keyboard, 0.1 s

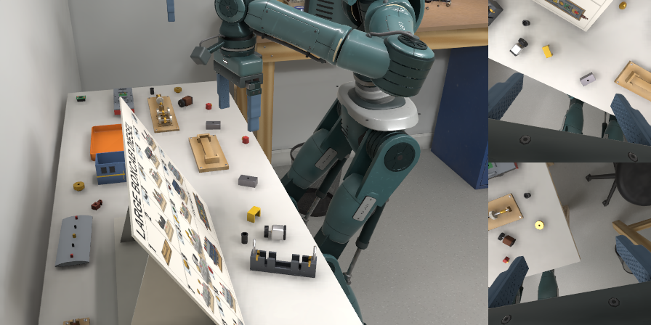R -225 406 1655, 0 100 0, -14 0 99, 110. L -10 420 934, 1 100 0, -47 1 88, 110. Base. Camera 1485, 0 49 87, 100 0 0

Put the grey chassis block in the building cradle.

B 24 -5 1.0
